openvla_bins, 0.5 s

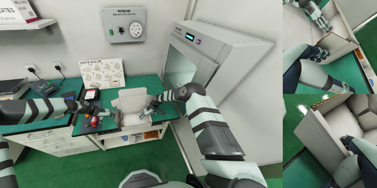R 64 187 781, 19 65 74, -96 27 1, 81, tips 13 -31 89, 18 110 90, 3 111 91, -10 111 88. L -234 178 643, -9 73 68, -86 28 -42, 81, tips 19 4 105, 18 -90 104, 3 -93 105, -11 -95 100. Base. Camera 1492, 0 -70 -71

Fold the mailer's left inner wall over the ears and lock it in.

128 128 128 128 128 128 255 128 128 128 128 128 128 128 128 128 128 128 128 132 124 129 132 133 125 219 127 119 129 128 135 129 129 133 128 128 135 128 128 128 128
